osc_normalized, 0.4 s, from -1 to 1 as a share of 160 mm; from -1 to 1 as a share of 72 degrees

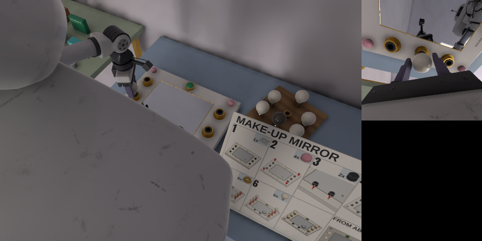R 568 302 82, 0 0 -100, -86 -51 0, 54. Base. Camera 164 -209 787, 44 33 -83, 53 -85 -6

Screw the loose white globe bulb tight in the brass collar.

[0.000, 0.000, 0.000, 0.002, -0.005, 0.664, 0.03, 0.000, 0.000, 0.000]
